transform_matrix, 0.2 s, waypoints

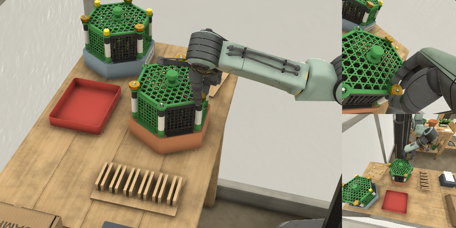R 343 -358 188, -1 -1 -100, -75 -66 2, 23, tips 20 34 149, 31 76 150, 9 77 150, -13 52 67. Camera 1018 432 1038, -44 -60 -67, -82 57 3
matrix: 0.657 -0.754 -0.013 0.343 -0.754 -0.657 -0.014 -0.358 0.002 0.019 -1.000 0.188; gripper: 0.023; thumb: 0.020 0.034 0.149; index: 0.031 0.076 0.150; middle: 0.009 0.077 0.150; ring: -0.013 0.052 0.067

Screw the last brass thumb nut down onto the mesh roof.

matrix: 0.855 -0.519 -0.007 0.342 -0.519 -0.855 -0.014 -0.357 0.002 0.016 -1.000 0.188; gripper: 0.024; thumb: 0.020 0.035 0.149; index: 0.031 0.077 0.150; middle: 0.009 0.079 0.150; ring: -0.014 0.051 0.068
